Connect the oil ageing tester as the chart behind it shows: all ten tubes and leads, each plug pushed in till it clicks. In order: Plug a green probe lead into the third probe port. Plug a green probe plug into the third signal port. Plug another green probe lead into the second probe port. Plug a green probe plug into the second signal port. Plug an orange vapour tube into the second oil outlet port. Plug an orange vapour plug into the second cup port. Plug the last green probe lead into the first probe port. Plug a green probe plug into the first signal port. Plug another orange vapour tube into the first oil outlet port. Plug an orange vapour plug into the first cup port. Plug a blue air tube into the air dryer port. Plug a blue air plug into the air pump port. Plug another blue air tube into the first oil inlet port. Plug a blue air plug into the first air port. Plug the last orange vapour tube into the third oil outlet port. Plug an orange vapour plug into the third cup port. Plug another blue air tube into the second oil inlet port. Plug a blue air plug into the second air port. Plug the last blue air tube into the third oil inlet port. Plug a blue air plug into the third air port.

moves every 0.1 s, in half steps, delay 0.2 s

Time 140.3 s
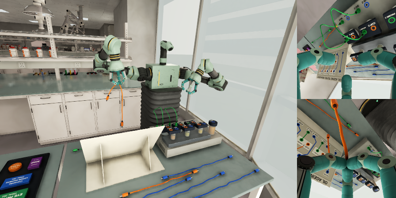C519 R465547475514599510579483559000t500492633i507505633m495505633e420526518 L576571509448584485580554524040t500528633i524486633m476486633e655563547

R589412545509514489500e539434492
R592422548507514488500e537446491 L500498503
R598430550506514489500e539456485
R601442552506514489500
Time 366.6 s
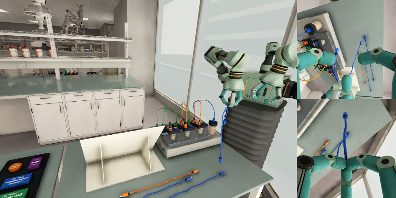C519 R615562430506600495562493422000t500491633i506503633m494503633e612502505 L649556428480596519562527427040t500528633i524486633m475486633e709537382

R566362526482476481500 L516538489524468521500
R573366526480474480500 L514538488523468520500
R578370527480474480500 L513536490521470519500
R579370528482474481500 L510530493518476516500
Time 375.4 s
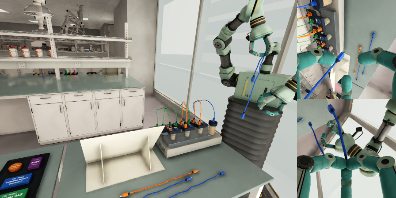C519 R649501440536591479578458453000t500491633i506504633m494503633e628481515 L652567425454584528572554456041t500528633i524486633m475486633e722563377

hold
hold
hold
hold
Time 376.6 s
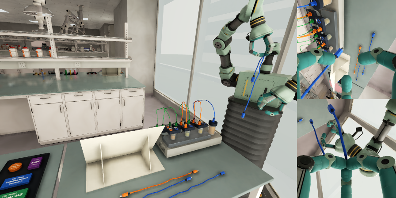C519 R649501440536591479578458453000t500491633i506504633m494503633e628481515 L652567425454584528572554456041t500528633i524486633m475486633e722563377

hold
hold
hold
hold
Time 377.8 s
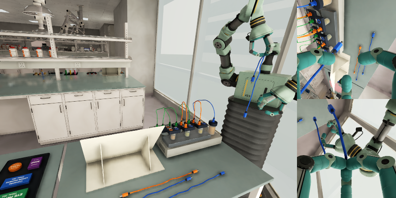C519 R649501440536591479578458453000t500491633i506504633m494503633e628481515 L652567425454584528572554456041t500528633i524486633m475486633e722563377

hold
hold
hold
hold
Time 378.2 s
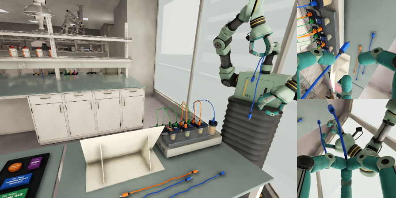C519 R649501440536591479578458453000t500491633i506504633m494503633e628481515 L652567425454584528572554456041t500528633i524486633m475486633e722563377

hold
hold
hold
hold
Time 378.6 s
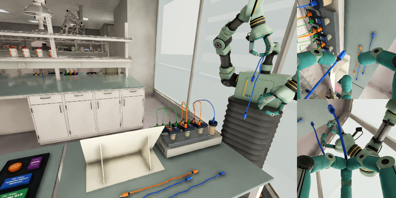C519 R649501440536591479578458453000t500491633i506504633m494503633e628481515 L652567425454584528572554456041t500528633i524486633m475486633e722563377

hold
hold
hold
hold
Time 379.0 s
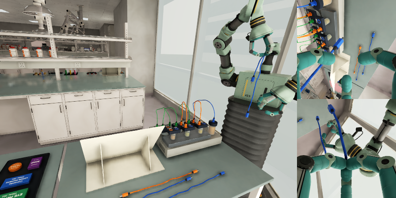C519 R649501440536591479578458453000t500491633i506504633m494503633e628481515 L652567425454584528572554456041t500528633i524486633m475486633e722563377

hold
hold
hold
hold
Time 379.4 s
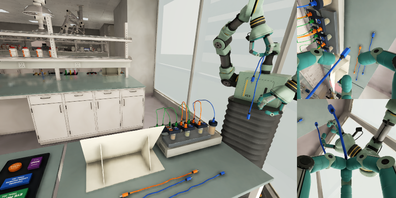C519 R649501440536591479578458453000t500491633i506504633m494503633e628481515 L652567425454584528572554456041t500528633i524486633m475486633e722563377

hold
hold
hold
hold
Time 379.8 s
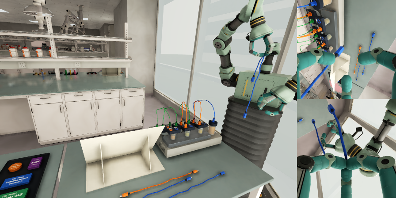C519 R649501440536591479578458453000t500491633i506504633m494503633e628481515 L652567425454584528572554456041t500528633i524486633m475486633e722563377

hold
hold
hold
hold
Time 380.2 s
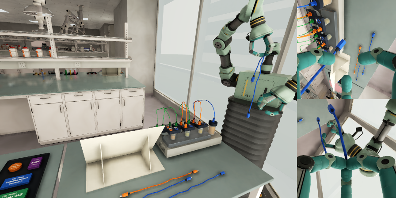C519 R649501440536591479578458453000t500491633i506504633m494503633e628481515 L652567425454584528572554456041t500528633i524486633m475486633e722563377

hold
hold
hold
hold
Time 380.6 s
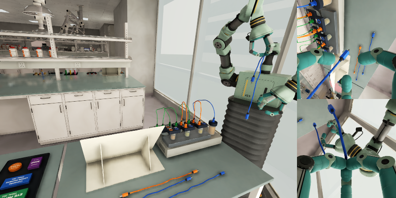C519 R649501440536591479578458453000t500491633i506504633m494503633e628481515 L652567425454584528572554456041t500528633i524486633m475486633e722563377

hold
hold
hold
hold
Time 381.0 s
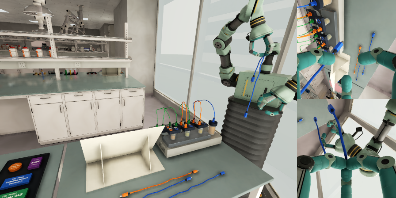C519 R649501440536591479578458453000t500491633i506504633m494503633e628481515 L652567425454584528572554456041t500528633i524486633m475486633e722563377

hold
hold
hold
hold
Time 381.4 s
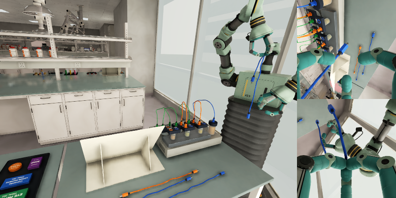C519 R649501440536591479578458453000t500491633i506504633m494503633e628481515 L652567425454584528572554456041t500528633i524486633m475486633e722563377

hold
hold
hold
hold
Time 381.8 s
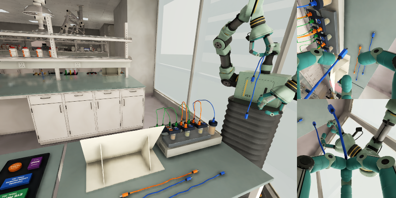C519 R649501440536591479578458453000t500491633i506504633m494503633e628481515 L652567425454584528572554456041t500528633i524486633m475486633e722563377

hold
hold
hold
hold
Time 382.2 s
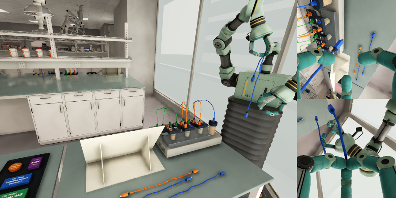C519 R649501440536591479578458453000t500491633i506504633m494503633e628481515 L652567425454584528572554456041t500528633i524486633m475486633e722563377

hold
hold
hold
hold
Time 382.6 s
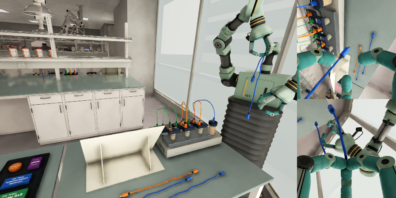C519 R649501440536591479578458453000t500491633i506504633m494503633e628481515 L652567425454584528572554456041t500528633i524486633m475486633e722563377

hold
hold
hold
hold
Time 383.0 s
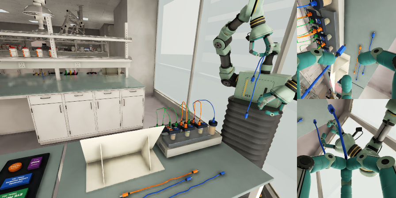C519 R649501440536591479578458453000t500491633i506504633m494503633e628481515 L652567425454584528572554456041t500528633i524486633m475486633e722563377

hold
hold
hold
hold
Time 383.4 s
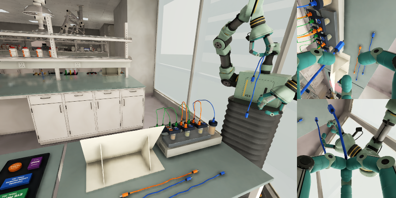C519 R649501440536591479578458453000t500491633i506504633m494503633e628481515 L652567425454584528572554456041t500528633i524486633m475486633e722563377

hold
hold
hold
hold
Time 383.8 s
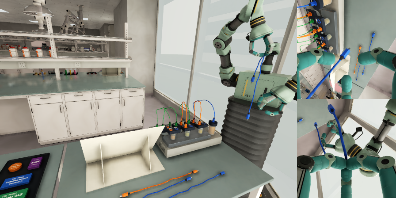C519 R649501440536591479578458453000t500491633i506504633m494503633e628481515 L652567425454584528572554456041t500528633i524486633m475486633e722563377

hold
hold
hold
hold
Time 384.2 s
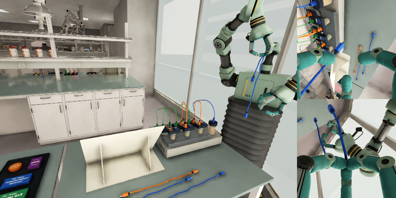C519 R649501440536591479578458453000t500491633i506504633m494503633e628481515 L652567425454584528572554456041t500528633i524486633m475486633e722563377

hold
hold
hold
hold
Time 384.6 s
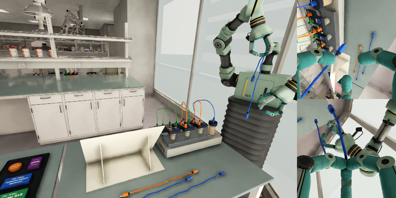C519 R649501440536591479578458453000t500491633i506504633m494503633e628481515 L652567425454584528572554456041t500528633i524486633m475486633e722563377

hold
hold
hold
hold
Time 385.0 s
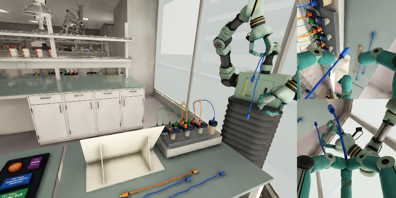C519 R649501440536591479578458453000t500491633i506504633m494503633e628481515 L652567425454584528572554456041t500528633i524486633m475486633e722563377

hold
hold
hold
hold
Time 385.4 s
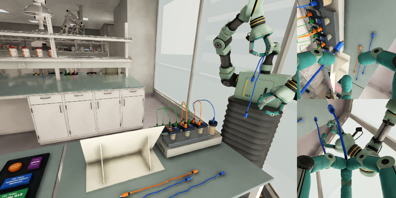C519 R649501440536591479578458453000t500491633i506504633m494503633e628481515 L652567425454584528572554456041t500528633i524486633m475486633e722563377

hold
hold
hold
hold
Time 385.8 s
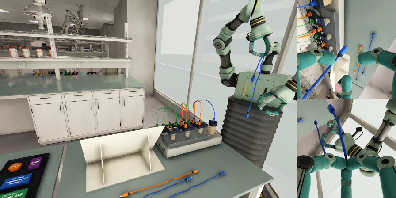C519 R649501440536591479578458453000t500491633i506504633m494503633e628481515 L652567425454584528572554456041t500528633i524486633m475486633e722563377

hold
hold
hold
hold
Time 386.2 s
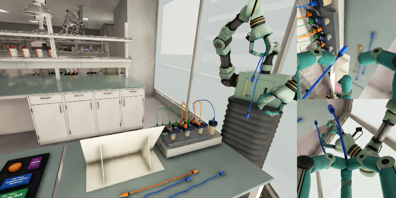C519 R649501440536591479578458453000t500491633i506504633m494503633e628481515 L652567425454584528572554456041t500528633i524486633m475486633e722563377

hold
hold
hold
hold
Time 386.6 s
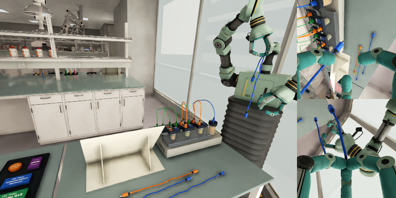C519 R649501440536591479578458453000t500491633i506504633m494503633e628481515 L652567425454584528572554456041t500528633i524486633m475486633e722563377

hold
hold
hold
hold
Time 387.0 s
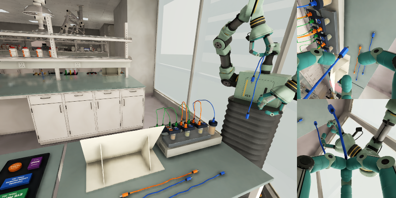C519 R649501440536591479578458453000t500491633i506504633m494503633e628481515 L652567425454584528572554456041t500528633i524486633m475486633e722563377

hold
hold
hold
hold
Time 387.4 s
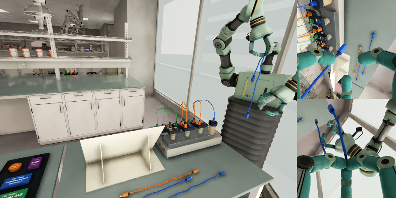C519 R649501440536591479578458453000t500491633i506504633m494503633e628481515 L652567425454584528572554456041t500528633i524486633m475486633e722563377

hold
hold
hold
hold
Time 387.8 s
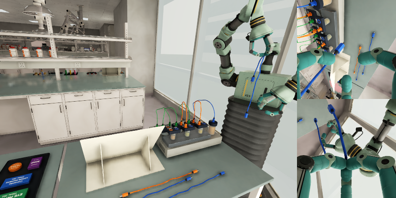C519 R649501440536591479578458453000t500491633i506504633m494503633e628481515 L652567425454584528572554456041t500528633i524486633m475486633e722563377

hold
hold
hold
hold
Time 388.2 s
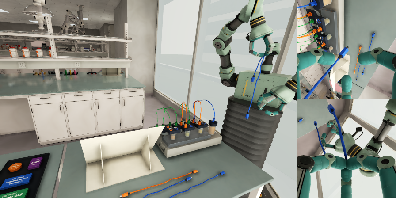C519 R649501440536591479578458453000t500491633i506504633m494503633e628481515 L652567425454584528572554456041t500528633i524486633m475486633e722563377

hold
hold
hold
hold
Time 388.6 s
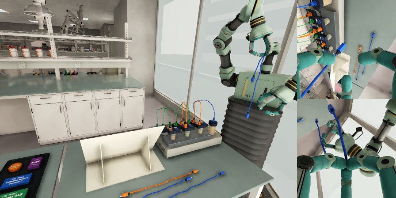C519 R649501440536591479578458453000t500491633i506504633m494503633e628481515 L652567425454584528572554456041t500528633i524486633m475486633e722563377

hold
hold
hold
hold
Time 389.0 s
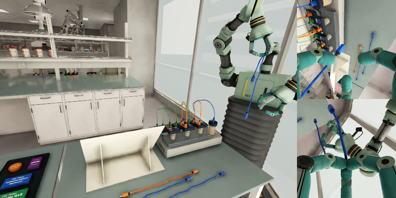C519 R649501440536591479578458453000t500491633i506504633m494503633e628481515 L652567425454584528572554456041t500528633i524486633m475486633e722563377

hold
hold
hold
hold
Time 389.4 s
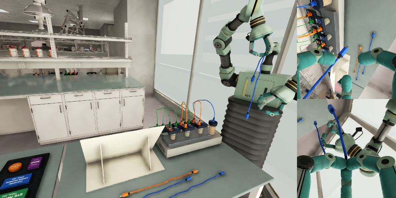C519 R649501440536591479578458453000t500491633i506504633m494503633e628481515 L652567425454584528572554456041t500528633i524486633m475486633e722563377

hold
hold
hold
hold
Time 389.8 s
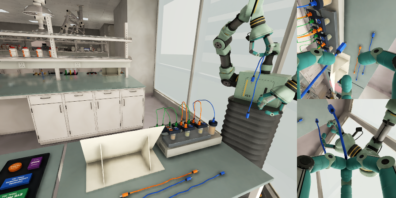C519 R649501440536591479578458453000t500491633i506504633m494503633e628481515 L652567425454584528572554456041t500528633i524486633m475486633e722563377

hold
hold
hold
hold
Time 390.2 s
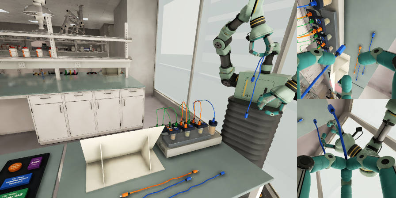C519 R649501440536591479578458453000t500491633i506504633m494503633e628481515 L652567425454584528572554456041t500528633i524486633m475486633e722563377

hold
hold
hold
hold
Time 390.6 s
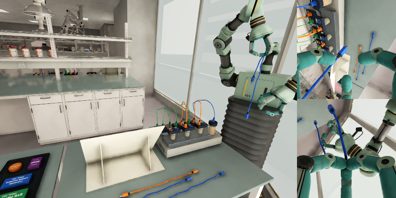C519 R649501440536591479578458453000t500491633i506504633m494503633e628481515 L652567425454584528572554456041t500528633i524486633m475486633e722563377

hold
hold
hold
hold
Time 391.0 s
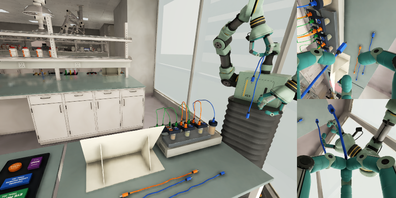C519 R649501440536591479578458453000t500491633i506504633m494503633e628481515 L652567425454584528572554456041t500528633i524486633m475486633e722563377

hold
hold
hold
hold
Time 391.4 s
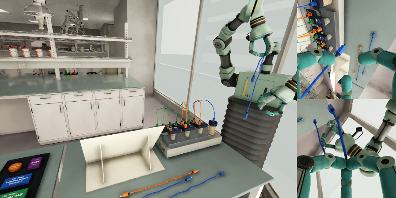C519 R649501440536591479578458453000t500491633i506504633m494503633e628481515 L652567425454584528572554456041t500528633i524486633m475486633e722563377

hold
hold
hold
hold
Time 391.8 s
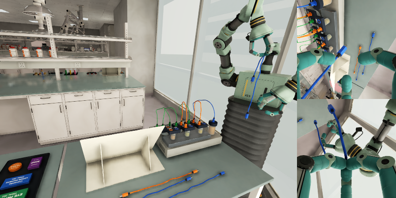C519 R649501440536591479578458453000t500491633i506504633m494503633e628481515 L652567425454584528572554456041t500528633i524486633m475486633e722563377

hold
hold
hold
hold
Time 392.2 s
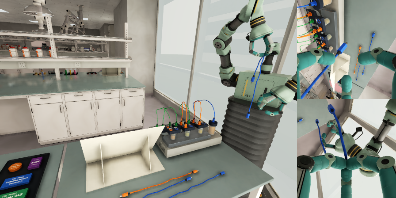C519 R649501440536591479578458453000t500491633i506504633m494503633e628481515 L652567425454584528572554456041t500528633i524486633m475486633e722563377

hold
hold
hold
hold
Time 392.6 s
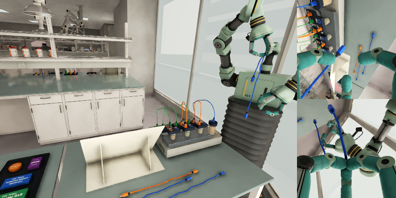C519 R649501440536591479578458453000t500491633i506504633m494503633e628481515 L652567425454584528572554456041t500528633i524486633m475486633e722563377

hold
hold
hold
hold
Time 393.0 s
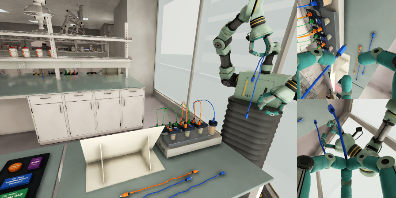C519 R649501440536591479578458453000t500491633i506504633m494503633e628481515 L652567425454584528572554456041t500528633i524486633m475486633e722563377

hold
hold
L494504508
L486510512501500498500
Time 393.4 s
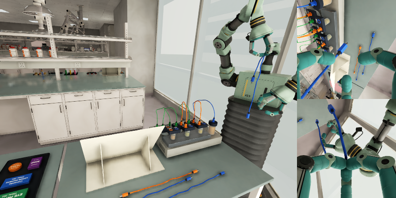C519 R649501440536591479578458453000t500491633i506504633m494503633e628481515 L652567425454584528572554456041t500528633i524486633m475486633e722563377

L468524518501500496500
L456534524500500493500
L451542528500500493500
L454544527502500494500
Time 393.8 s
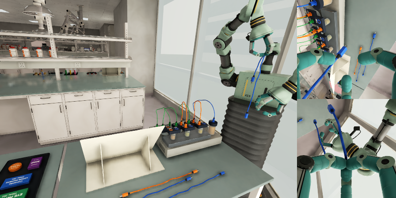C519 R650501440536591479578458453000t500491633i506504633m494503633e628481515 L648570427455585529573553456041t500528633i524486633m475486633e718564379

L460542525
L470538522
L479528517
L487520513
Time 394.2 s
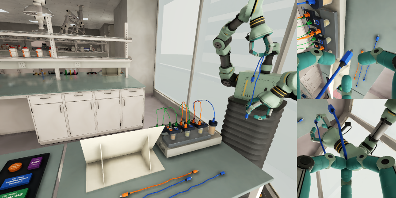C519 R649501440536591479578458453000t500491633i506504633m494503633e628481515 L641578431458586530574552457041t500528633i524486633m475486633e712568381

hold
hold
hold
hold
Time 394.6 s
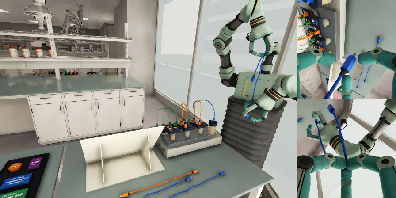C519 R649501440536591479578458453000t500491633i506504633m494503633e628481515 L639581432458586530574552457041t500528633i524486633m475486633e711570382

hold
hold
hold
hold
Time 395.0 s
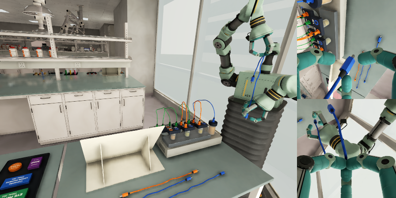C519 R649501440536591479578458453000t500491633i506504633m494503633e628481515 L639581432458586530574552457041t500528633i524486633m475486633e711570382

hold
hold
hold
hold
